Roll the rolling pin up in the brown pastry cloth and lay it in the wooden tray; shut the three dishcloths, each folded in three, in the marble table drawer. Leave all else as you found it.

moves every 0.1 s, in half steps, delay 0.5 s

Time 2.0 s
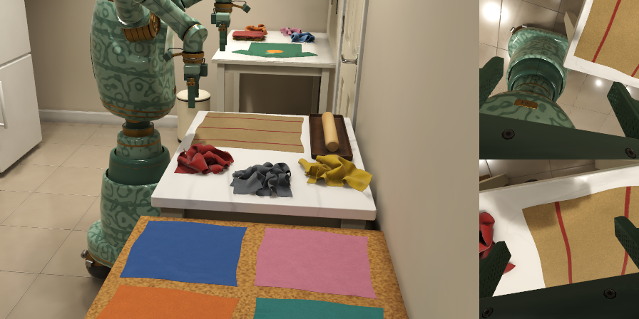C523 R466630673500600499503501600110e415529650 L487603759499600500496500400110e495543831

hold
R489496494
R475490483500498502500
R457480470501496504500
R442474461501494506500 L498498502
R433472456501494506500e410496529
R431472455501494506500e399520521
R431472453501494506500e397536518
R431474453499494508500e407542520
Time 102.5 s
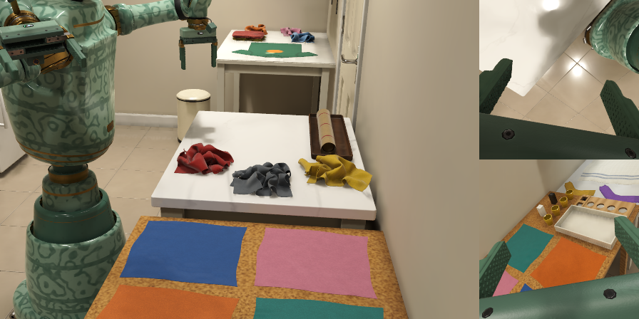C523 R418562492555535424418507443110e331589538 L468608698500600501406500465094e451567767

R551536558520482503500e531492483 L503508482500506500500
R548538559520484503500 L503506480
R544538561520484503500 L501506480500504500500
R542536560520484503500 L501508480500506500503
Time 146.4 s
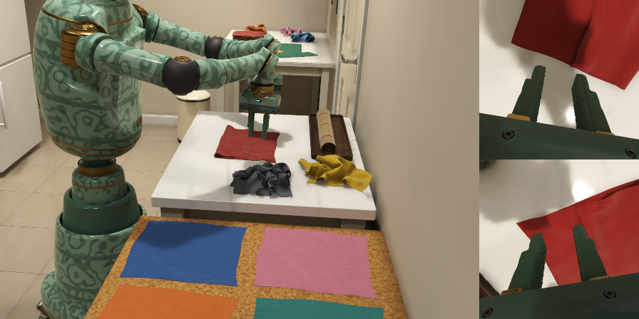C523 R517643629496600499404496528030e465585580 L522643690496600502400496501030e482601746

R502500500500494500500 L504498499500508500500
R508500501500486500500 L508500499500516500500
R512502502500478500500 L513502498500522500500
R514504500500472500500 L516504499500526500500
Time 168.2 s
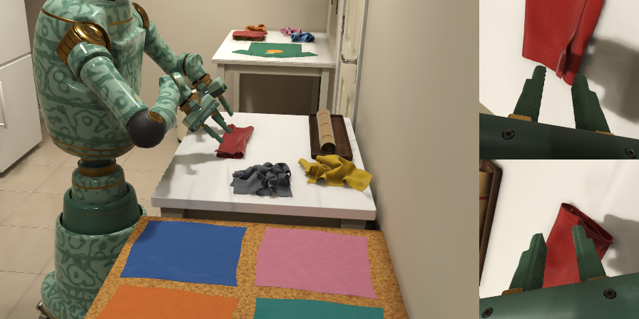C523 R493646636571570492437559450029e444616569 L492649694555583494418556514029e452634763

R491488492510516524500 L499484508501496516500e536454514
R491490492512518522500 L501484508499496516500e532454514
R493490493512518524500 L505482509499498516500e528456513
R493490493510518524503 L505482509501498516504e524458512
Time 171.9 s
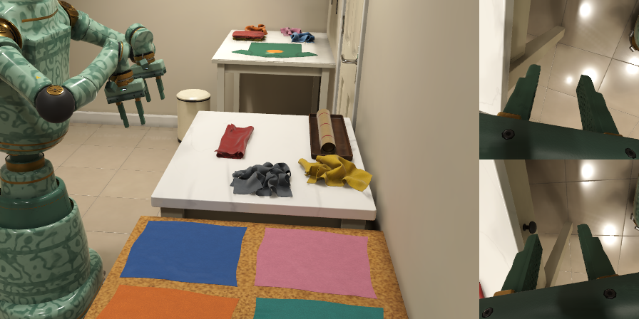C523 R425638639521598498402521496039e388603576 L430638707521598497403521511040e407610775

R503530505517524493500
R503532505517526493500
R503532505517526493505
R503532505519526493500
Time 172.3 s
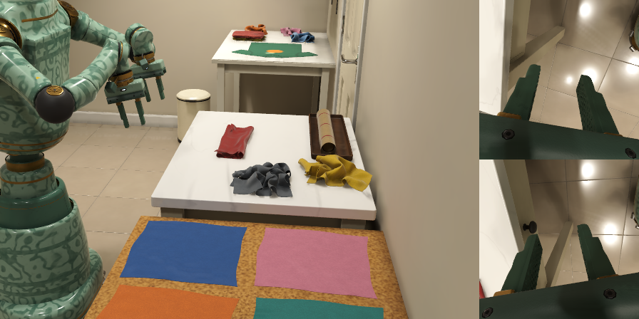C523 R425639640522598499402522498042e387604576 L430638707521598497403521511040e407610775

R505530505517526493500
R507528507517526493500
R507528507517526493504
R507528507517526493500
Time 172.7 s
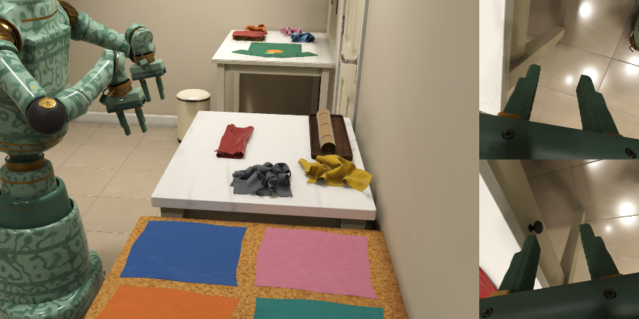C523 R425646640527596505405525518043e381611574 L430638707521598497403521511040e407610775

R507528507520526491500
R507526507520528491500
R507526507517526493504e468532509
R509526508517526493500
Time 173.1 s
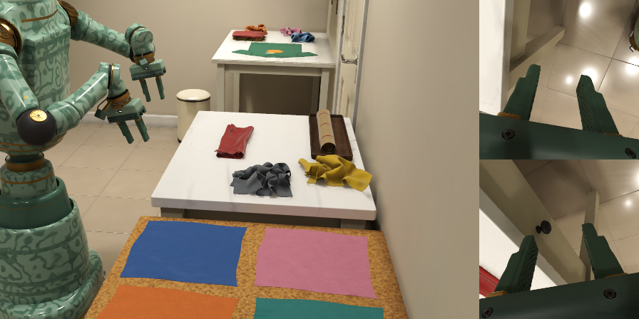C523 R427653642533593512412526540048e374618573 L430638707521598497403521511040e407610775

R511524508517526493500
R511522508517526493500
R509522506517526493504
R509524506517526493500
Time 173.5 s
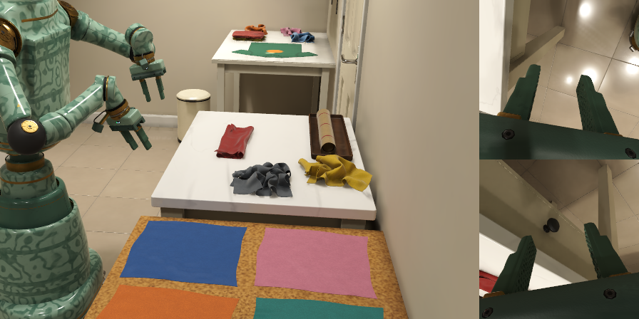C523 R428659643542589517424524561052e368624574 L430638707521598497403521511040e407610775

R509522508519526493500
R511520508521526494500
R511520508521524494500
R512520510523522494500
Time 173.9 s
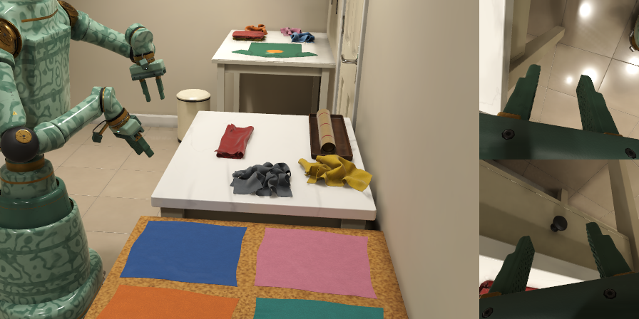C523 R431665645550584520439518578056e362631576 L430638707521598497403521511040e408610775

R514520511523520496503
R516520511525520496500
R518518511525522496500
R518518513525522496500
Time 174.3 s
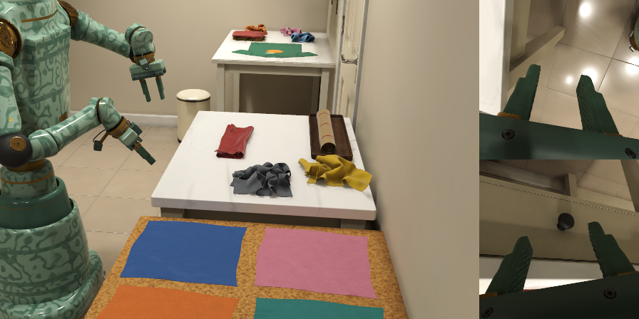C523 R433670646558579521457508590060e356636580 L430638707521598497403521511040e408610775

R520516514523522496500
R522516514523522496500
R522516512523522496500
R524514512525522496500
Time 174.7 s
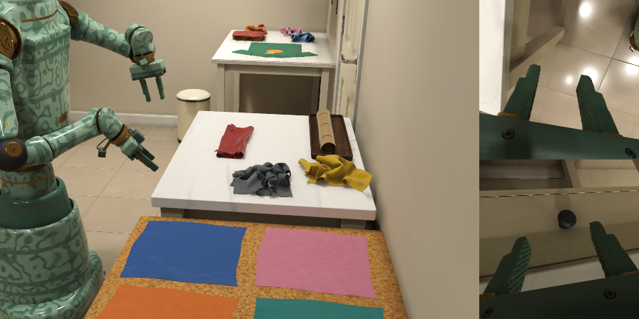C523 R437675648564572525473492596063e351640584 L430638707521598497403521511040e408610775

R524512514523520494500
R522514514521520496500
R520510512519518497500
R515508509515514497500
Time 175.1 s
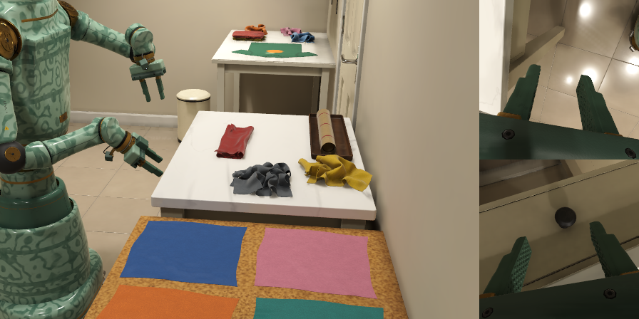C523 R441679651571566526489475596063e347645591 L430638707521598497403521511040e408610775

R509506506511510498500
R504502503506504499500
hold
R500498500
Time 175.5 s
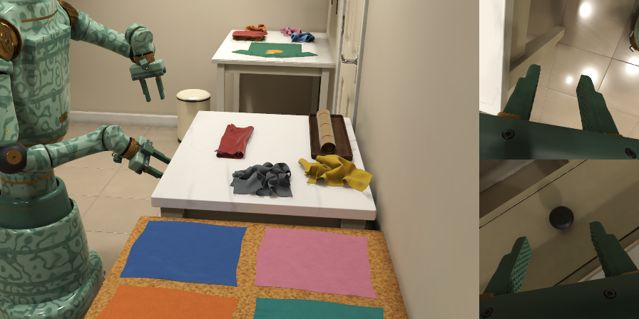C523 R447682654577559525503458591063e345649600 L430638707521598497403521511040e408610775

hold
hold
hold
R506504501
